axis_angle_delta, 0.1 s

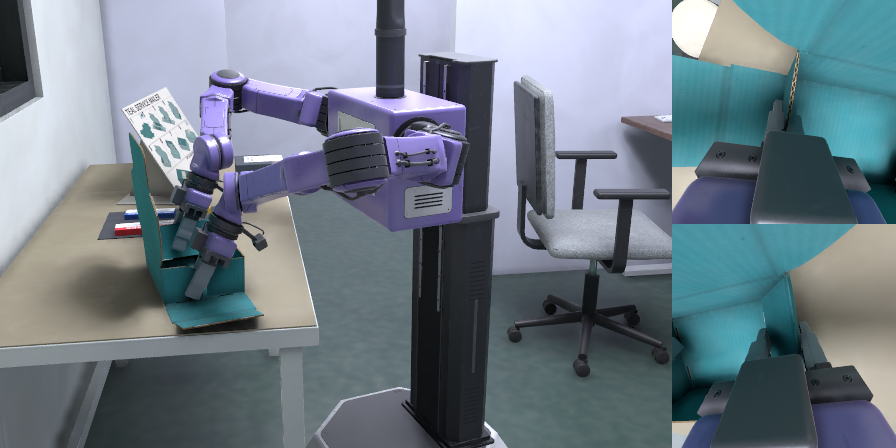R 503 -109 50, 45 4 -89, -1 -100 -5, 43. L 515 109 24, 49 -1 -87, -1 -100 0, 6. Base. Camera 758 1451 585, -35 -88 -31, -93 38 -2

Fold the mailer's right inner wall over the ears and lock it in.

right position: 0.0 -0.8 -1.5; rotation: -1.00 -0.01 0.00 6.0; gripper: 3.8
left position: 0.1 -0.1 -0.5; rotation: 0.06 -0.79 -0.61 0.4; gripper: 0.1
base: 0.0 0.0 0.0
